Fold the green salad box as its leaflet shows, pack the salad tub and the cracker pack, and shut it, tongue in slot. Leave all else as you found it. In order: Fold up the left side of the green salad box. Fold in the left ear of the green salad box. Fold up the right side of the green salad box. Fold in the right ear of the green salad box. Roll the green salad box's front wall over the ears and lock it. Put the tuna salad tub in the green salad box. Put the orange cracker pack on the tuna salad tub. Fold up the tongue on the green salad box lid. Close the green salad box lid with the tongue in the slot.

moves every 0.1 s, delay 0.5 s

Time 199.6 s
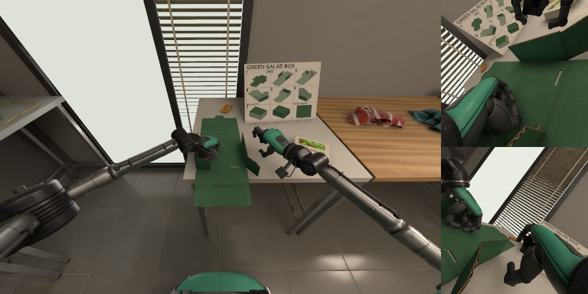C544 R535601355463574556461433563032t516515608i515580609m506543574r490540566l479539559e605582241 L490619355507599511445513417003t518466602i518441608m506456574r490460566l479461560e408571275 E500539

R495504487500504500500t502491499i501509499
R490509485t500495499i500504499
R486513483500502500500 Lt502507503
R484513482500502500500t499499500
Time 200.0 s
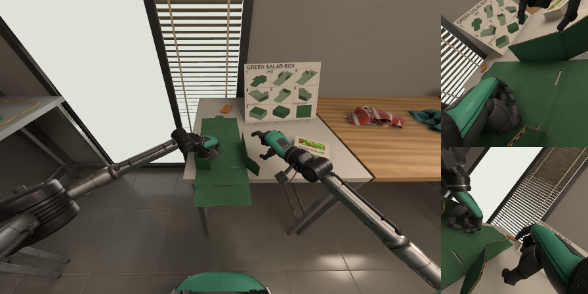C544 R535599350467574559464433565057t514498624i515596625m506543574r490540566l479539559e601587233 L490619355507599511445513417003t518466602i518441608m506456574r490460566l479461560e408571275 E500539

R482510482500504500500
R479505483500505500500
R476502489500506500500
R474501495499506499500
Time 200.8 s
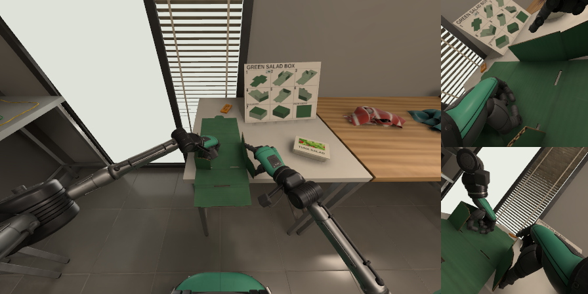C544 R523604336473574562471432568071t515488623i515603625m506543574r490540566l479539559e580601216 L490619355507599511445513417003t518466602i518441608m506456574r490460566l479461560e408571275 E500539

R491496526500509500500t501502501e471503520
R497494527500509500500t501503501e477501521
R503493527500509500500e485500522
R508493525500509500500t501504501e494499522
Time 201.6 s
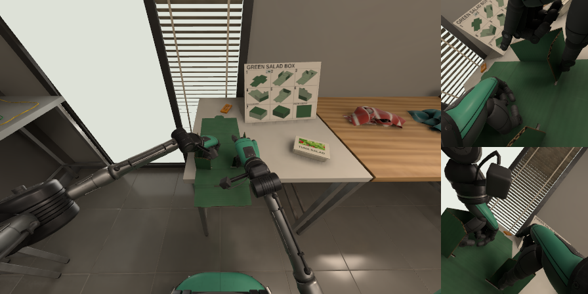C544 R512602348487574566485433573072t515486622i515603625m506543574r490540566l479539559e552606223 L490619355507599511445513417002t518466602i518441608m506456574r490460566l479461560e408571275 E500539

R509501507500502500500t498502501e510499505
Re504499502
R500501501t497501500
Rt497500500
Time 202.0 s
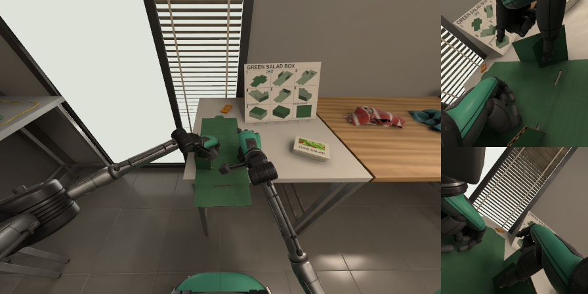C544 R518600357494574567494433574070t517488623i515603625m506543574r490540566l479539559e553606232 L490619355507599511445513417002t518466602i518441608m506456574r490460566l479461560e408571275 E500539

hold
R499500501t498499499
R494496499t498498499e504500503
R489490496e508499506
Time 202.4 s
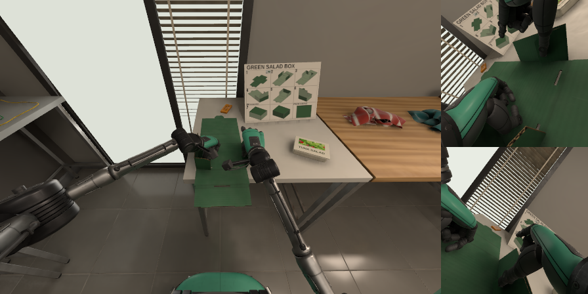C544 R520600358496574567495433574069t516489624i515603625m506543574r490540566l479539559e556605233 L490619355507599511445513417003t518466602i518441608m506456574r490460566l479461560e408571275 E500539

R487481494t499499500e514498511
R489474493t500499500e520495516
R493467492e525493521
R496465492t501500500e519492520
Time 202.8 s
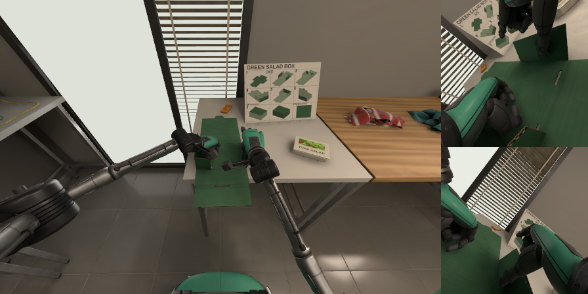C544 R520600358496574567495433574069t515489623i515603624m506543574r490540566l479539559e555605233 L490619355507599511445513417003t518466602i518441608m506456574r490460566l479461560e408571275 E500539

R498477495e509495513
R499491499
hold
hold
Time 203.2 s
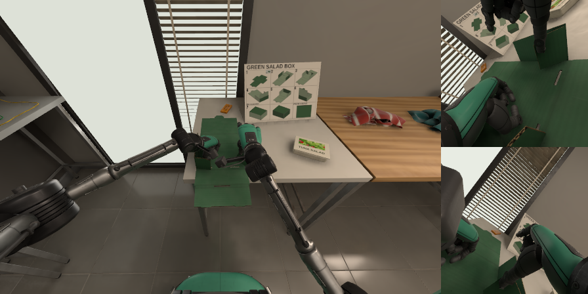C544 R515589355496574567495433574071t514487623i515603624m506543574r490540566l479539559e563604239 L490619355507599511445513417003t518466602i518441608m506456574r490460566l479461560e408571275 E500539

hold
hold
R499500502
R499499503
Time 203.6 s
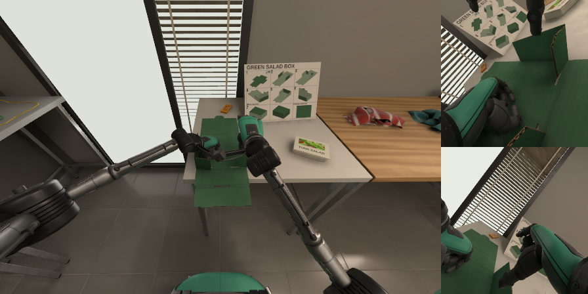C544 R515583353496574567495433574071t515488623i515604624m506543574r490540566l479539559e565602243 L490619355507599511445513417003t518466602i518441608m506456574r490460566l479461560e408571275 E500539

hold
hold
R500501501
hold
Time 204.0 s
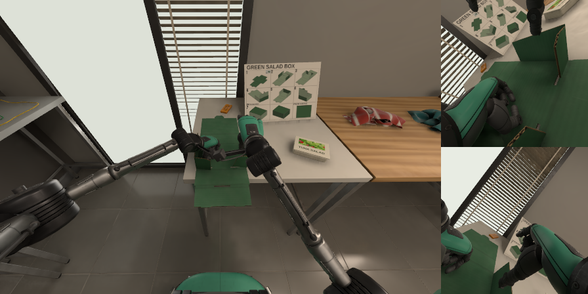C544 R515583353496574567495433574071t515488623i515604624m506543574r490540566l479539559e565602243 L490619355507599511445513417003t518466602i518441608m506456574r490460566l479461560e408571275 E500539

hold
R508501505500493500500
R516500509500485500500
R522499511500481500500
R522499510500480500500
R521499510500480500500
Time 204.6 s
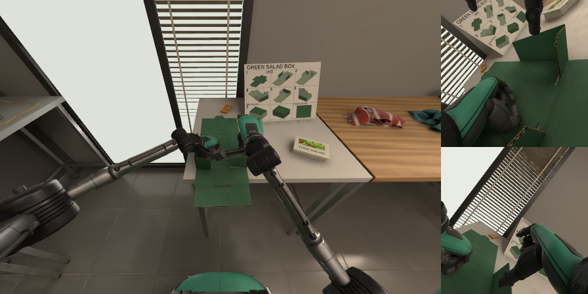C544 R515583353496574567495433574071t515488623i515604624m506543574r490540566l479539559e565602243 L490619355507599511445513417003t518466602i518441608m506456574r490460566l479461560e408571275 E500539

R521500510499481500500
R519503510499483500500
R517509511499486500500
R511521511500491501500
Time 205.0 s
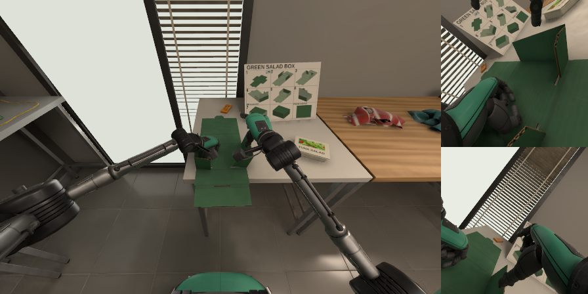C544 R522583356481574565478433571071t515488623i515604624m506543574r490540566l479539559e584595245 L490619355507599511445513417003t518466602i518441608m506456574r490460566l479461560e408571275 E500539

R505529510
R495526507
R487515504
R483507502
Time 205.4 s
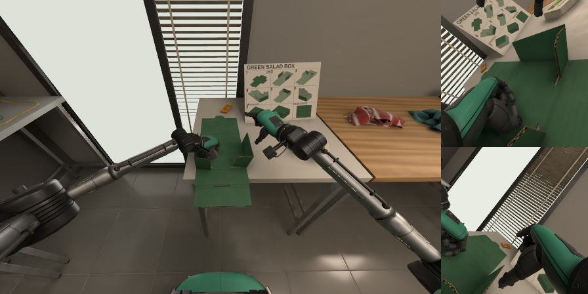C544 R529584360467574558462433564071t515488623i515604624m506543574r490540566l479539559e603579249 L490619355507599511445513417003t518466602i518441608m506456574r490460566l479461560e408571275 E500539

R481503501
R481500502
R481500501
R488500501
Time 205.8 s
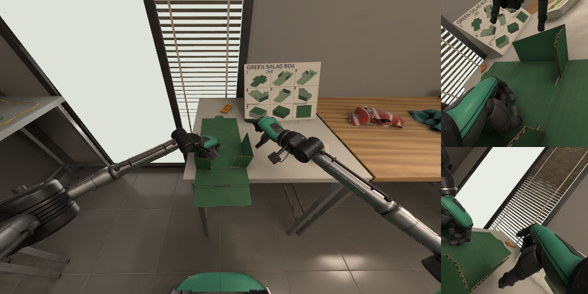C544 R528593362464574557461432562071t515488623i515604624m506543574r490540566l479539559e603579251 L490619355507599511445513417003t518467602i518441608m506456574r490460566l479461560e408571275 E500539

R497500501
R512498500
R523495497499499500500
R520487493498493498500
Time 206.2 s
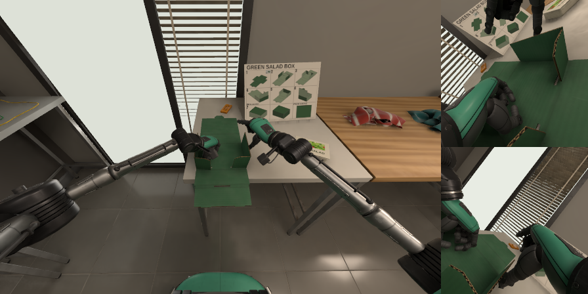C544 R520593362464574557461433563071t515488623i515604624m506543574r490540566l479539559e596584252 L490619355507599511445513417003t518467602i518441608m506456574r490460566l479461560e408571275 E500539

R510479491497486497500
R506478492496485497500
R506481494496487498500
R504483495496488498500e511470506
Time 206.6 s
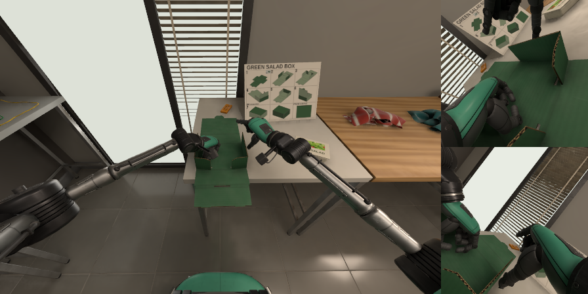C544 R523592362464574557461433563071t515487623i515604624m506543574r490540566l479539559e597584252 L490619355507599510445513417003t518467602i518441608m506456574r490460566l479461560e408571275 E500539

R502487497498491499500e504489502
hold
R499499501
hold
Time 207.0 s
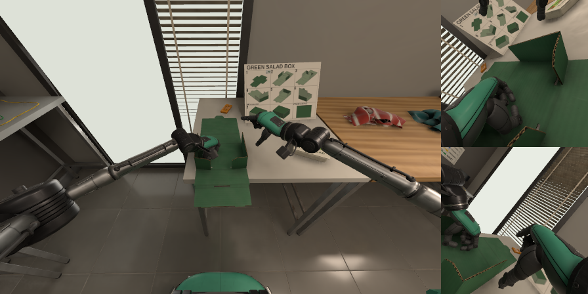C544 R527584357458577547447437557071t515487623i515604624m506543574r490540566l479539559e613559256 L490619355507599511445513417003t518466602i518441608m506456574r490460566l479461560e408571275 E500539

hold
hold
hold
hold
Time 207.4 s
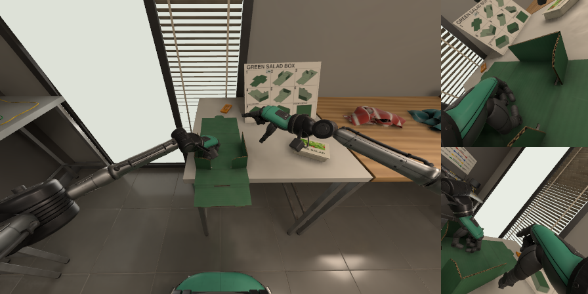C544 R528580356455578543443438554071t515487623i515604624m506543574r490540566l479539559e614556256 L490618355507599510445512417003t518467602i518441608m506456574r490460566l479461560e408571275 E500539

hold
hold
hold
hold
hold
hold
hold
hold
hold
hold
hold
hold
hold
hold
hold
hold
hold
Lt503507503
hold
hold
hold
hold
hold
hold
hold
hold
Lt502507503
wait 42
Lt501507503
hold
hold
hold
Lt502507503
hold
hold
hold
hold
hold
hold
hold
hold
hold
hold
hold
hold
hold
hold
Lt503507503
hold
hold
hold
hold
hold
hold
hold
hold
hold
hold
hold
hold
hold
hold
hold
hold
hold
hold
hold
hold
hold
hold
hold
hold
hold
Lt502507503
hold
hold
hold
hold
hold
hold
hold
hold
hold
hold
hold
Ri501502499m500500503
Ri504502500m499504520
Ri507502500m498525542
Ri507503499m499549544
Rm501557528
Rm502533509
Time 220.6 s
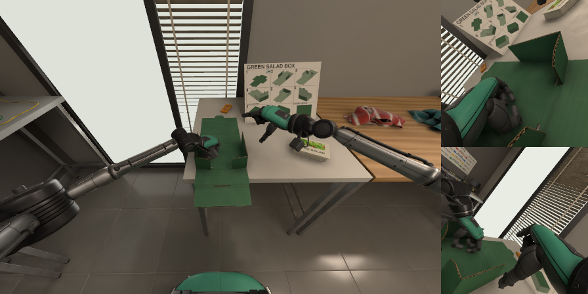C544 R528580356455578543443438554071t515488623i515604624m506543575r490540566l479539559e614556256 L490618355507599510445512417003t518467602i518441608m506456574r490460566l479461560e408571275 E500539

Ri501503499m501518500
hold
Rm500505500
R501502498 L497515497
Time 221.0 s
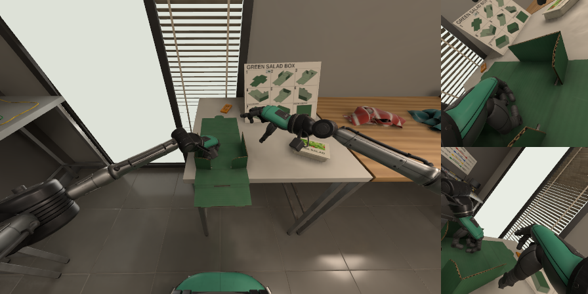C544 R528580356455578543443438554093t515488623i523603625m505588625r490540566l479539559e614556256 L490618355507599510445512417003t518467602i518441608m506456574r490460566l479461560e408571275 E500539

R507508483500499501500 L497502497
R514515467501498502500 L498487497
R517517460502498502500 L499475498t501506503
R516515461502498502500 L500467499t499497501
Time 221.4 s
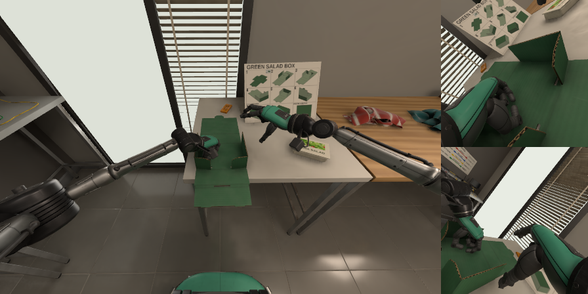C544 R528580356455578543443438554096t515488623i523604625m506606625r490540566l479539559e614556256 L490618355507599510445512417003t518467602i518441608m506456574r490460566l479461560e408571275 E500539

R515514464 L500469500t498493501
R514514467501498501500 L499473501501501499500t498492500
R512514469501498502500 L498477501501502499500
R512514469501498502500 L497480500501504499500
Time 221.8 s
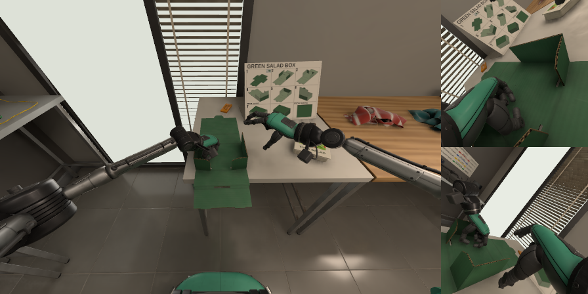C544 R533584345453577543443436552096t515488623i523604625m506606625r490540566l479539559e619555245 L489614354507599510445512417010t520473605i518441608m506456574r490460566l479461560e406569274 E500539

R513514468501498502500 L495485500502508498500
R514514467502498502500 L492489501503511496500t500499500
R516515464502498502500e486521450 L489490502504513495500
R519517460502498502500e480521444 L488490502504515495500t500500501
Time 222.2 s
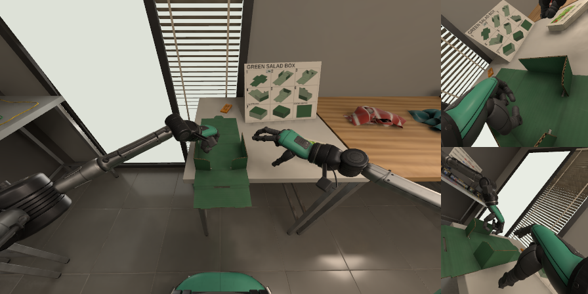C544 R538589333451576544443434550096t515488623i523604625m506606625r490540566l479539559e622556234 L489603354508599512445514418003t518466606i518441608m506456574r490460566l479461560e405567276 E500539

R521520456501498501500 L487489502505516495500
R521522455501498502500 L487489502505517495500
R514528465502496503500 L486490504505517494500
R504538479502494504500e480521488 L484493507504517494500
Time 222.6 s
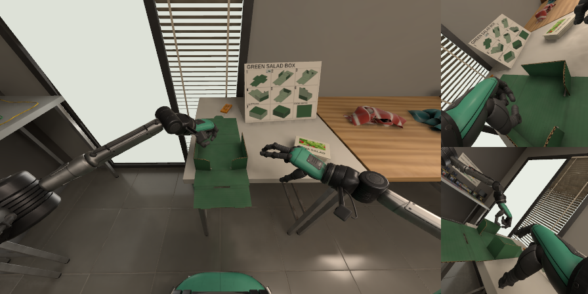C544 R544596318447573544444431547096t515488623i524604625m506606625r490540566l479539559e619563213 L486597354514598514434520427000t518464606i518441608m506456574r490460566l479461560e400564274 E500539

R497545490502492504500e485524506 L481497511503517494500
R495547494503491504500e486526512 L481500514502517494500
R495546494503491505500e484526515 L480500514502518494500
R495546493503492505500e484525516 L480501513502518495500
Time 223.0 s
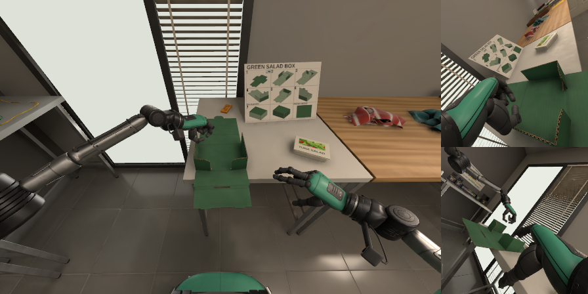C544 R551604301444570545445428543096t515488623i524604625m506606625r490540566l479539559e608570192 L482593355525596516421530446001t518465606i518441608m506456574r490460566l479461560e397562272 E500539

R495534494502494503500 L479499514502518495500
R497517497 L480501514502518495500
L485499511502513495500
R501500500 L493500505501506498500
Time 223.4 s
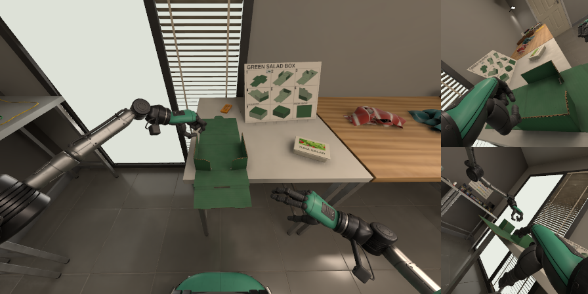C544 R549620297436565541445424534096t515488623i524604625m506606625r490540566l479539559e603577194 L475591359535593513414538465001t518465606i518441608m506456574r490460566l479461560e398563272 E500539

R501500499
hold
hold
L500500500500500500500
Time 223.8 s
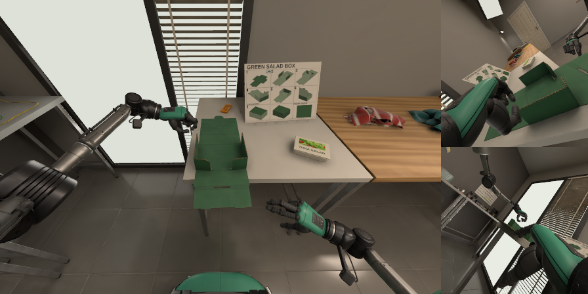C544 R547632295430561538446421529096t515488623i524604625m506606625r490540566l479539559e598585199 L467591365546589505412546490001t518465606i518441608m506456574r490460566l479461560e410561282 E500539

R500500500
R500500499
hold
R501499499
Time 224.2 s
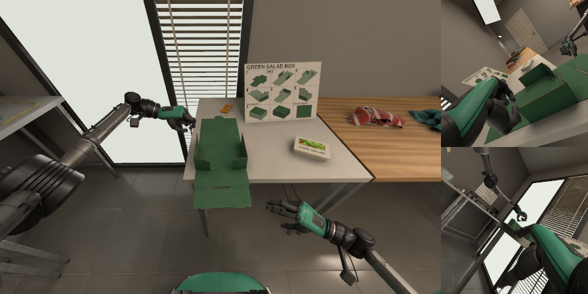C544 R547632295431561538446421529096t515488623i524604625m506606625r490540566l479539559e599585199 L467591365546589504412546491001t518465606i518441608m506456574r490460566l479461560e411561283 E500539

hold
hold
hold
hold
Lt506497501i499496504m500500502
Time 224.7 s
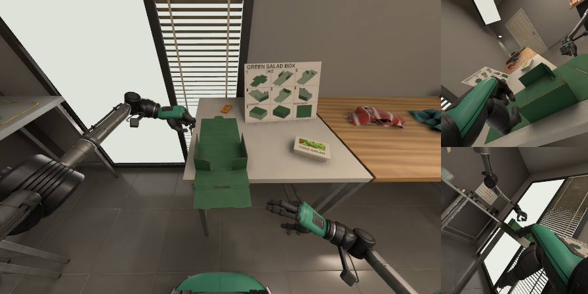C544 R547632295431561538446421529096t515488623i524604625m506606625r490540566l479539559e599585199 L467591365546589504412547491001t518465606i518441608m506456574r490460566l479461560e411561283 E500539

Lt528485501i498475511m499498519r500501511l500501503
Lt542469493i498445507m497464548r497486540l498497521
Lt539455479i506428489m495411539r493439552l491470542
Lt517449468i509447482m499396504r493404525l484432533
Lt496460473i509472482r495412490l483422502
Lt489477484i505490490
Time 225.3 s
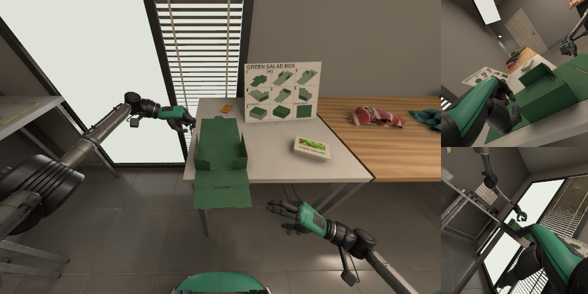C544 R548631295431561538446421529096t515488623i524604625m506606625r490540566l479539559e599585199 L467591365546589504412546491000t527461608i517434614m506457580r490461568l479461560e411561283 E500539

Lt491492495m501493493
Lt495498500r500496495l499494494
Li501499499r500498498
Lt499500501
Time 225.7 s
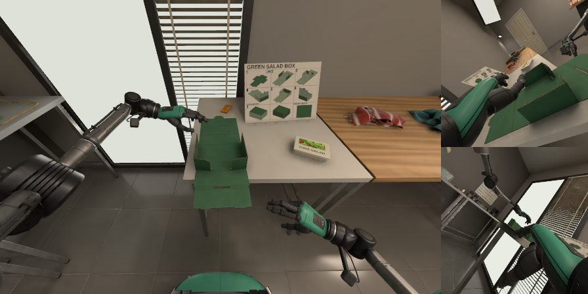C544 R548631295431561538446421529096t515488623i524604625m506606625r490540566l479539559e599585199 L467591365546589504412546491032t566405579i524362602m503354609r483371611l463399601e411561283 E500539

Lt500499499
Lt500499499
hold
hold
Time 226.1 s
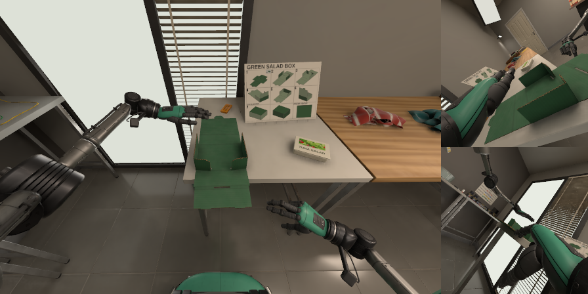C544 R548631295431561538446421529096t515488623i524604625m506606625r490540566l479539559e599585199 L467591365546589504412547491030t556397575i526357597m504347602r482356598l460378585e411561283 E500539

hold
Lt501501500
hold
R499501499 L499504500t500500501
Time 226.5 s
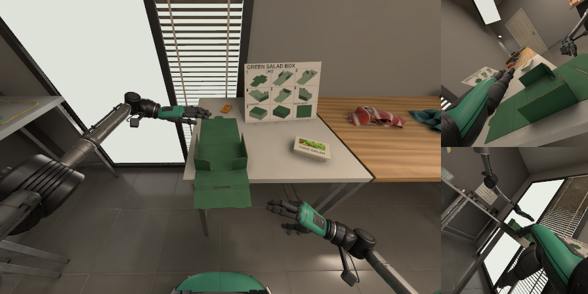C544 R548631295431561538446421529096t515488623i524604625m506606625r490540566l479539559e599585199 L467591365546589504412546491029t556396574i527357597m504347602r482355598l460377585e411561283 E500539

R497503499 L496519503500501500500
R495506498 L494535505500503500500
R495507499 L494540505500503500500
R495506499 L495536504
R497503499 L497528502
L499520500501500501500
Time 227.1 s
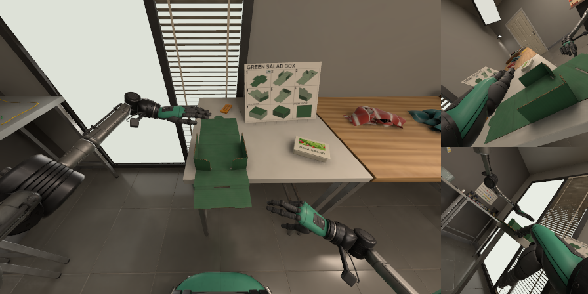C544 R547632295431561538446421529096t515488623i524604625m506606625r490540566l479539559e598585199 L466592365546589504412546491030t556397574i527357597m504347602r482355598l460377585e413561283 E500539

L499510500
hold
hold
L500500500
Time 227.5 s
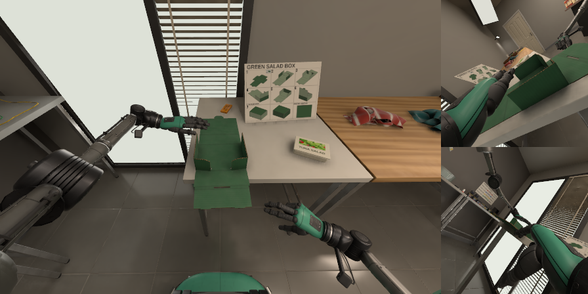C544 R545634294431561538446421529096t515488623i524604625m506606625r490540566l479539559e597586199 L464608367547588503412547494030t556396575i527357597m504347602r482355598l460377585e423560287 E500539

hold
hold
L500501500
L500503500
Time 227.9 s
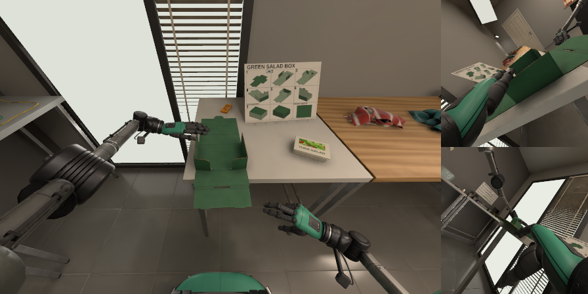C544 R545634294431561538446421529096t515488623i524604625m506606625r490540566l479539559e597586199 L464611367547588504412547495030t556396575i527357597m504347602r482355598l460377585e426559289 E500539

R500500500 L500505500
L500505500
L501504500
L500504499
L500504499
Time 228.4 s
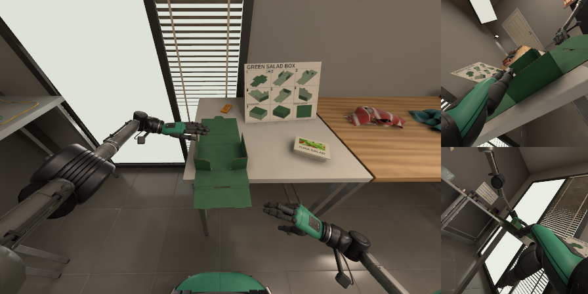C544 R545634294431561538446421529096t515488623i524604625m506606625r490540566l479539559e597586199 L464612367547588504412547494030t556396575i527357597m504347602r482355598l460377585e426559289 E500539

L500500500
Lt501500500
hold
hold
